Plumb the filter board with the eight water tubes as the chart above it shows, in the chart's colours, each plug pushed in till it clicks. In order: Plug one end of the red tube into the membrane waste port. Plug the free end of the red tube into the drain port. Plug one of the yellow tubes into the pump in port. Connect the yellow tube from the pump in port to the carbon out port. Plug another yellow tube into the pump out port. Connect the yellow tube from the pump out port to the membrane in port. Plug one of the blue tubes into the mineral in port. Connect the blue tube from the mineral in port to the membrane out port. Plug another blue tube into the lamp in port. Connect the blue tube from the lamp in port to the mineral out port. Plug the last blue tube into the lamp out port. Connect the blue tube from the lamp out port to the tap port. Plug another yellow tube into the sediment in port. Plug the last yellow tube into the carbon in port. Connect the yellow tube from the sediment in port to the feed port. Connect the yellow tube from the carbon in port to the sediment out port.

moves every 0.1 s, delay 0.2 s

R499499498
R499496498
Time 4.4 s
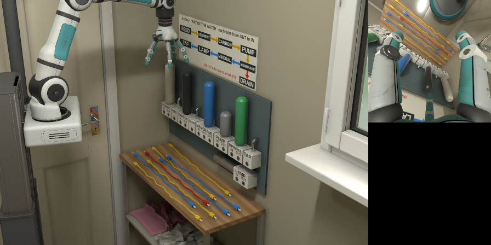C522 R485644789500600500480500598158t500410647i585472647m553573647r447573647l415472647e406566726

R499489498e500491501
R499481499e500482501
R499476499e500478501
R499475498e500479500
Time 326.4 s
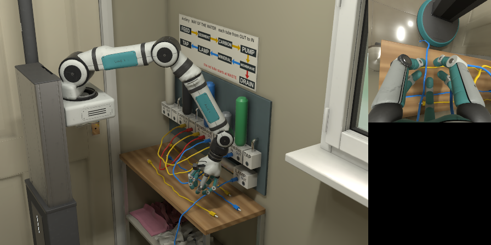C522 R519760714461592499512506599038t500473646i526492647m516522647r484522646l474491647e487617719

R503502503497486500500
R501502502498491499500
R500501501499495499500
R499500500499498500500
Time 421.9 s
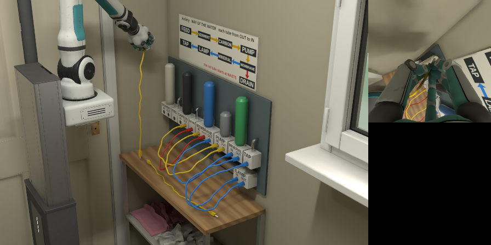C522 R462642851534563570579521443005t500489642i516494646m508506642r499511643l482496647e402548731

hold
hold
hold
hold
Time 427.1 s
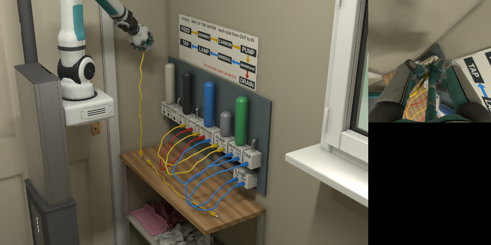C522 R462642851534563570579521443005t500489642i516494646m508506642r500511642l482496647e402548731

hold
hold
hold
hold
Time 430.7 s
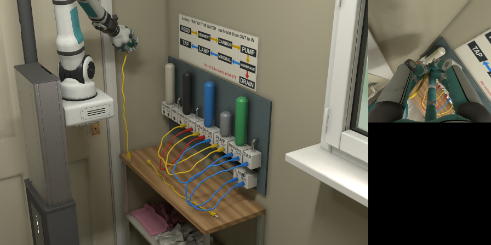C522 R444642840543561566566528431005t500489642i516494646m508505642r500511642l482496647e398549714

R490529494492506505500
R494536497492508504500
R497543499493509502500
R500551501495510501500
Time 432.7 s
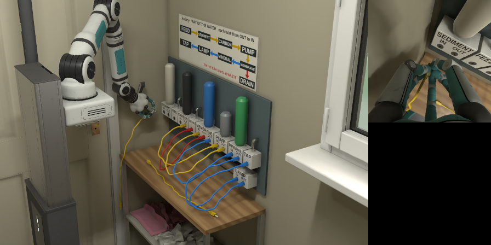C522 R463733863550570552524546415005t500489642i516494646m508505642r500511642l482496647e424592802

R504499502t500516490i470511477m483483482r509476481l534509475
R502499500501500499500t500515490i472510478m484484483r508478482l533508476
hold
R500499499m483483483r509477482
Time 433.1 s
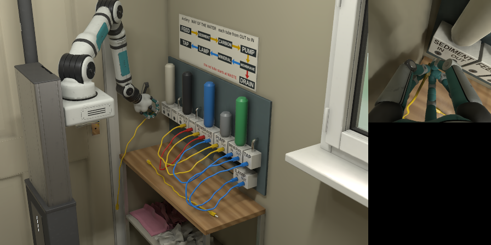C522 R467734866551569552525547415005t500489642i516494646m508505642r500511643l482496647e426594803

hold
hold
hold
hold
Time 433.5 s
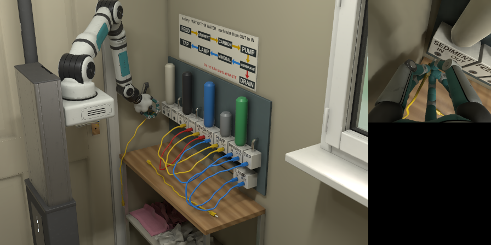C522 R468734866551568553525547415006t500489643i516494646m509505642r500512643l482496647e426595803

hold
R499498498
hold
R499498499
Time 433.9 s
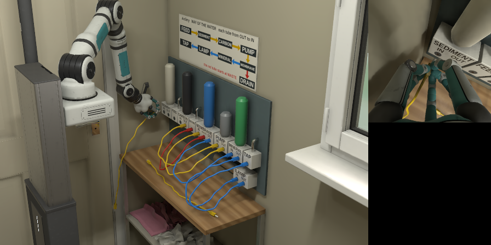C522 R468734866551568553525547415006t500489643i516494646m508505642r500512643l482496647e426595803

hold
hold
hold
hold
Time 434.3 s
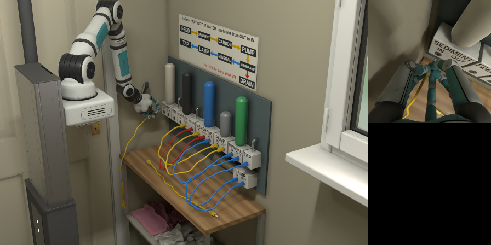C522 R467734866551568553525547415006t500489643i516494646m508505642r500512643l482496647e426595803

hold
hold
hold
hold
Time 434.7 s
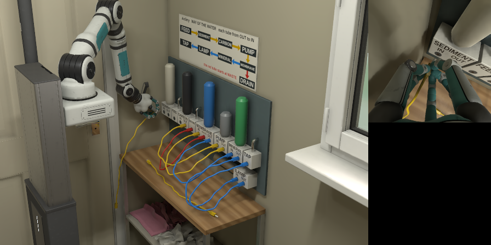C522 R467734866551568553525547415006t500489643i516494646m508505642r500512643l482496647e426595803

hold
hold
hold
hold
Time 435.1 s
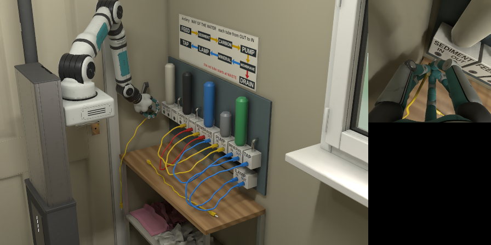C522 R467734866551568553525547415006t500489643i516494646m508505642r500512643l482496647e426595803

hold
hold
hold
hold
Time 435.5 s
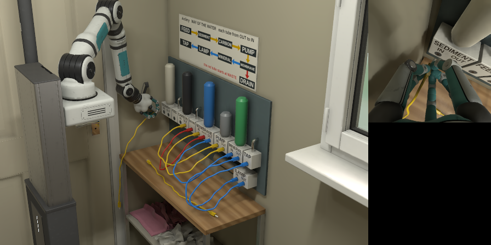C522 R467734866551568553525547415006t500489643i516494646m508505642r500512643l482496647e426595803

hold
hold
hold
hold
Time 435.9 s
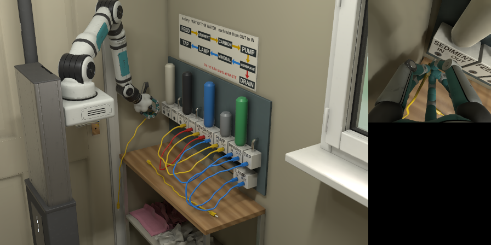C522 R467734866551568553525547415006t500489643i516494646m508505642r500512643l482496647e426595803

hold
hold
hold
hold
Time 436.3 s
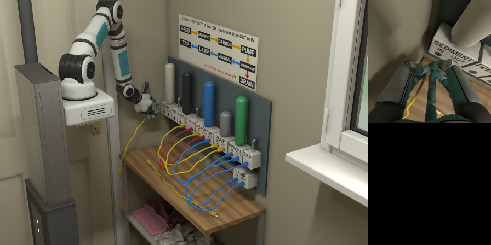C522 R467734866551568553525547415006t500489643i516494646m508505642r500512643l482496647e426595803

hold
hold
hold
hold
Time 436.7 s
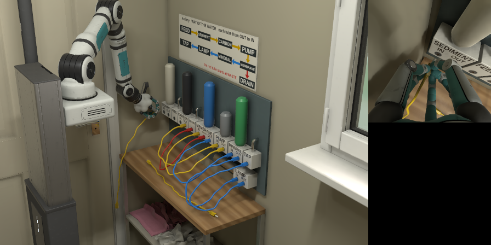C522 R467734866551568553525547415006t500489643i516494646m508505642r500512643l482496647e426595803

hold
hold
hold
hold
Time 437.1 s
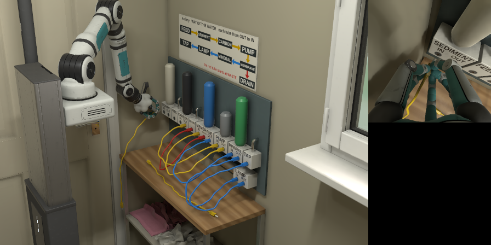C522 R467734866551568553525547415006t500489643i516494646m508505642r500512643l482496647e426595803

hold
hold
hold
hold
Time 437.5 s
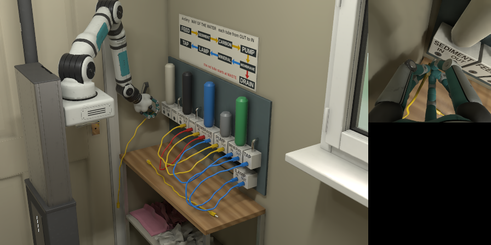C522 R467734866551568553525547415006t500489643i516494646m508505642r500512643l482496647e426595803

hold
hold
hold
hold
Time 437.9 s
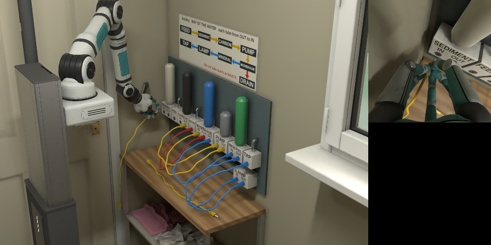C522 R467734866551568553525547415006t500489643i516494646m508505642r500512643l482496647e426595803

hold
hold
hold
hold
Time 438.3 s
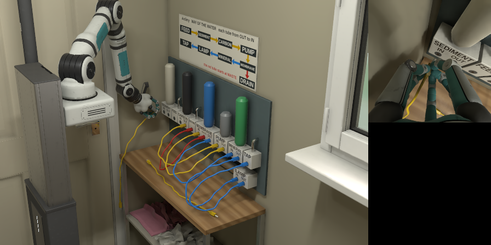C522 R467734866551568553525547415006t500489643i516494646m508505642r500512643l482496647e426595803

hold
hold
hold
hold
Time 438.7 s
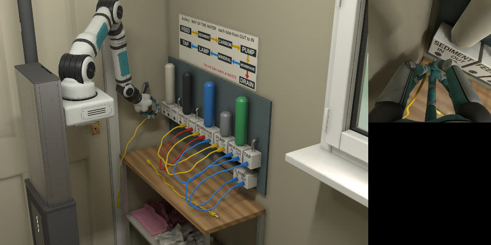C522 R467734866551568553525547415006t500489643i516494646m508505642r500512643l482496647e426595803

hold
hold
hold
hold
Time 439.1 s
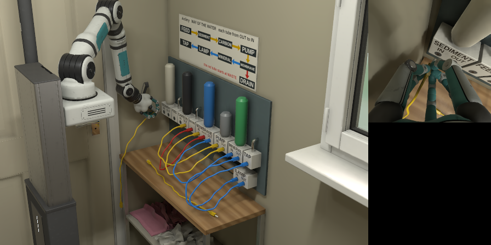C522 R467734866551568553525547415006t500489643i516494646m508505642r500512643l482496647e426595803

hold
hold
hold
hold
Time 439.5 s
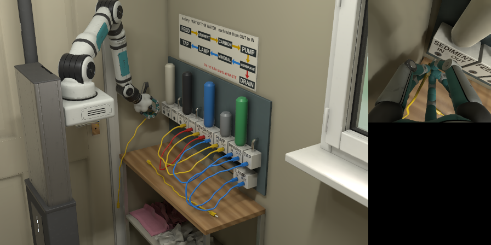C522 R467734866551568553525547415006t500489643i516494646m508505642r500512643l482496647e426595803

hold
hold
hold
R505498500497500505500
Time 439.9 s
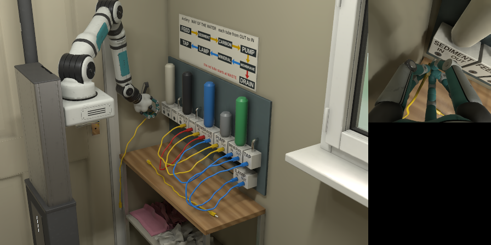C522 R467734866551568553525547415006t500489643i516494646m508505642r500512643l482496647e426595803

R509498502495499510500
R511498503496499508500t500517489i470511476m482482481r510476480l535509474
R509500502t500519486i466512471m480479476r512473476l538510469
R506502502t500521485i465513469m479478475r513472474l540510467
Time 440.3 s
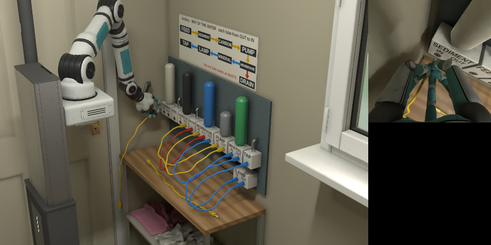C522 R469734867546573550522546414006t500489643i516494646m508505642r500512643l482496647e428593801

R503502501
R502502500
R501502499
R501501499
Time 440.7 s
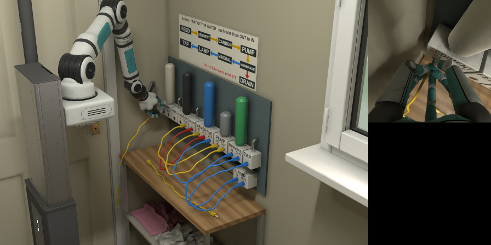C522 R472735868544575549521545413005t500489643i516494646m508505642r500512643l482496647e430594801

R501499499
R502498500t500523482i462513464m478475470r514469469l543511462
R503498501
R504497502
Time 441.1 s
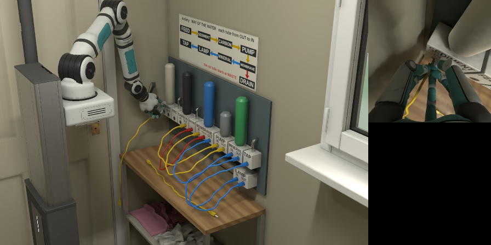C522 R473736868544575549521545413005t500489643i516494646m508505642r500512643l482496647e431595801

R504496502
R504496502
R505495503
R505495503
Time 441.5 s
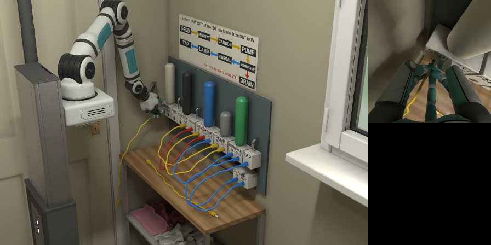C522 R473736869544575549521545413005t500490642i515494646m508505642r500512643l482496647e431594801

R506495503
R505496503
hold
hold
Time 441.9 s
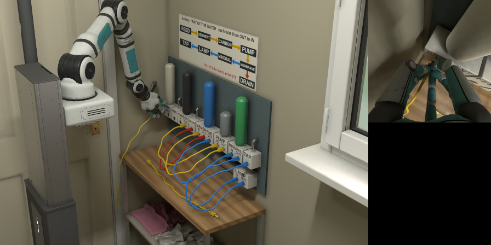C522 R474735869543576549521544413005t500490642i515494646m508506642r499512643l482497647e431594801

hold
hold
hold
hold
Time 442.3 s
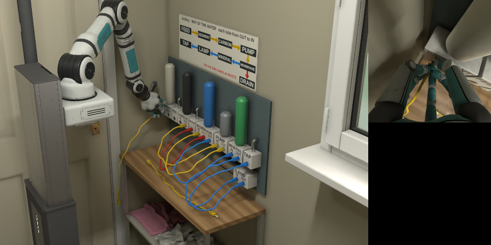C522 R474735869543576549521544413005t500490642i515494646m508506642r499512643l482497647e431594801

hold
hold
hold
hold
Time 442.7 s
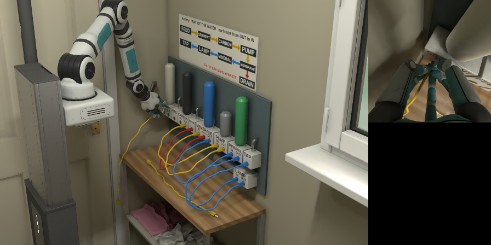C522 R474735869543576549521544413005t500490642i515494646m508506642r499512643l482497647e431594801

hold
hold
hold
hold
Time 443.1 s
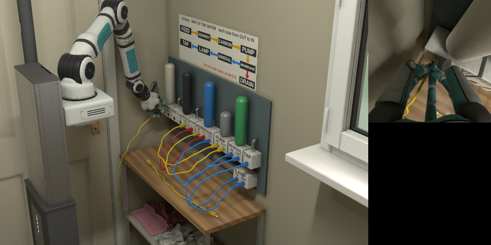C522 R474735869543576549521544413005t500490642i515494646m508506642r499512643l482497647e431594801

hold
hold
hold
hold
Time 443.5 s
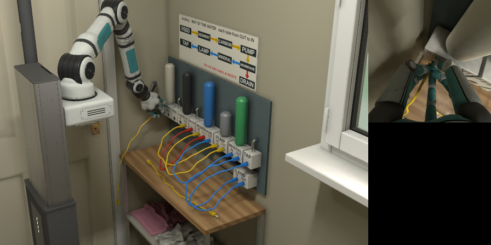C522 R474735869543576549521544413005t500490642i515494646m508506642r499512643l482497647e431594801

hold
hold
hold
R500499499500500500500
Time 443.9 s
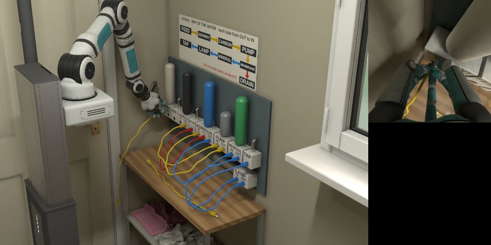C522 R474735869543576549521544413005t500490642i515494646m508506642r499512643l482497647e431594801

hold
hold
hold
R499499498
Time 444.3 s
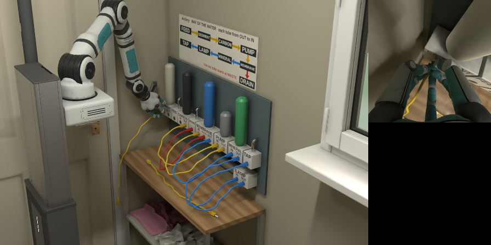C522 R474735869544576549521544413005t500490642i515494646m508505642r500512643l482496647e431594801

hold
hold
hold
hold
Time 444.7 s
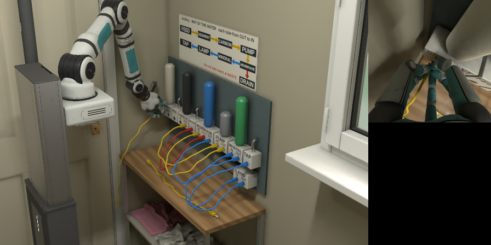C522 R474735869544576549521544413005t500490642i515494646m508505642r500512643l482496647e431594801

R502497500t500520485i465512468m480478474r514473473l540510466
R504496502t500508494i479508484m489490489r506485488l525505483
Rt500493502i499501497m501506501r494502501l505499497
R502497500t500487504i507499500m505513504r490509504l496496500
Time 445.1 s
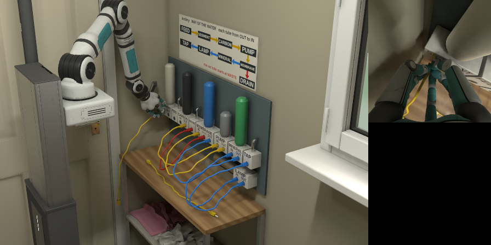C522 R474735869543576549521544413005t500490642i515494646m508506642r500512643l482497647e431594801

R501498499t500486505i508498501r488509505
R500499498501501499500t500491503i509498501r488508504l498497499
R499500498504502494500t500498501i510498502r492502502
R497500498507503488500i510498502r497499500
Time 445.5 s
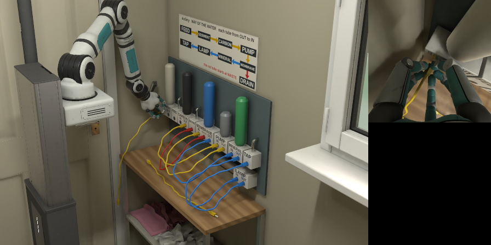C522 R474735869543576549521544413024t500479646i516494645m511515645r492518646l479494647e431594801

R496501498509504485500i510498503r501497500l500500501
R495502497510505485500i507498502r502498499
R494502497510504485500i499500500l501501500
R495502498509504485500i496501500
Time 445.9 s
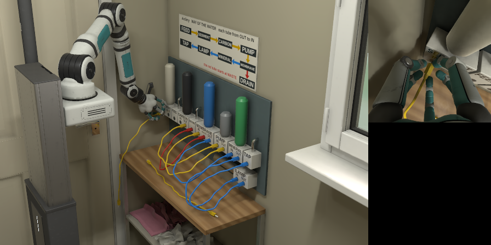C522 R473736869556564553524548416031t500476647i524492647m513518646r485520647l477492646e428599805

R497501498505503490500
R498499498502501496500i497501500
hold
Ri499500499
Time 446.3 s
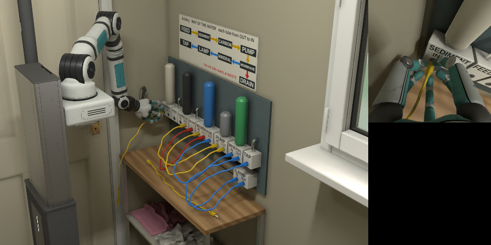C522 R472736869569546555529552420030t500476647i523493647m513518646r487518646l478493646e422608810

hold
hold
hold
hold
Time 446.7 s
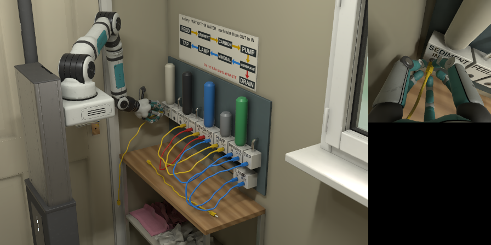C522 R472736869570545556530552420030t500476647i522493647m513518646r487518646l478493646e422609810

R500500498t500503499i499500500m500499500r501499500l502500500
R500501498t500506499i496501500m498497500r503496500l504501500
Rl504501500
Rt500504500i496501500m498497500r503496500l504502500
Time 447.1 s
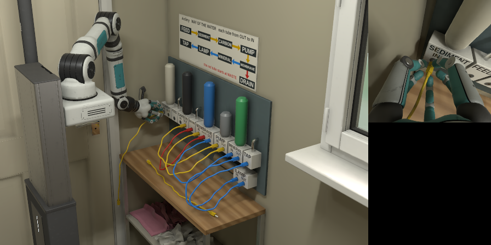C522 R472736869570545556530552420029t500477647i522493646m513518646r487518646l479493646e422609810

Rt500504500i496502500m497497500r503496500l505502500
Rt500504500i496502500m497497500r503496500
R500498499t500504500i495502500m497497500r503496500l505501500
R501498500t500499500i497501500m498496500r503495500l501500500
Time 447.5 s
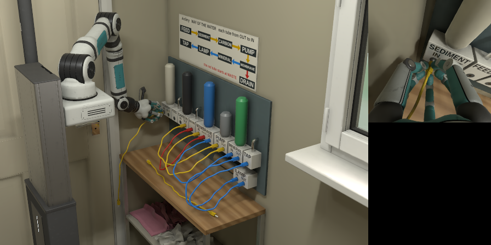C522 R472737869570545556530552420019t500483646i517494647m511515646r490514647l483495647e422609810

R504498501i500500499m498496500r500499499
R507498502m497496500
R509498504i499500500m499499500r502497498l503501499
R509498505t500512493i482505490m490486489r513482488l520507488
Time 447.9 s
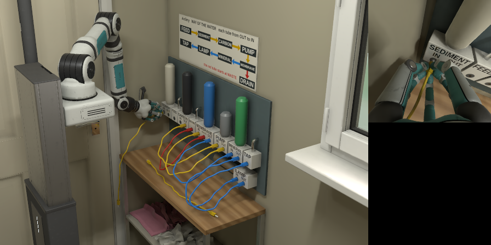C522 R472736869570545556530552420014t500484646i515495647m508511647r491512648l484495648e423609810

R509498505t500523486i469510478m483475476r521472476l533511475
R508498505t500530477i460513462m477467461r526464459l543514459
R506499504t500529478i462512463m478468463r525465460l542513460
Ri463511465m479469465
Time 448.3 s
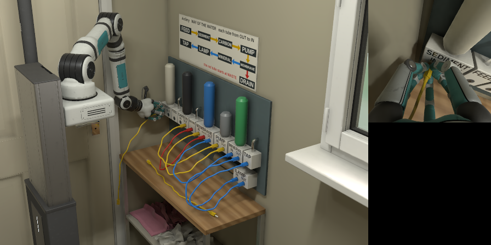C522 R476736871570545556530552420009t500486645i513496645m506509645r493510646l485495647e425609810

Rt500527479
Rl542511460
R501500499
hold
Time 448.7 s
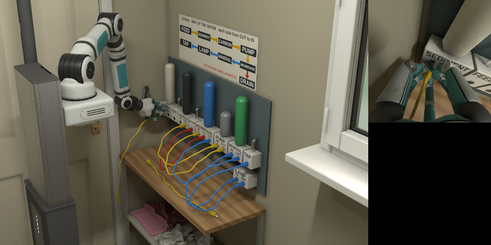C522 R476736871570545556530552420008t500487644i511497645m505509645r493510646l485496647e425610810

hold
hold
R500499499
hold
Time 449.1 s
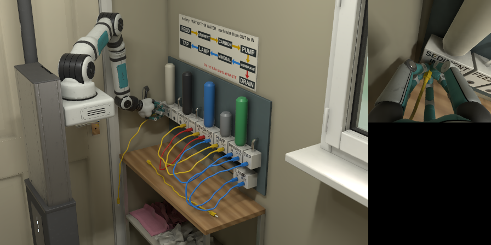C522 R476736871570545556530552420008t500487644i511497645m505509645r493510646l485496647e425609810

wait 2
R500499499
hold
Rt500527480m480469467r525465460
hold
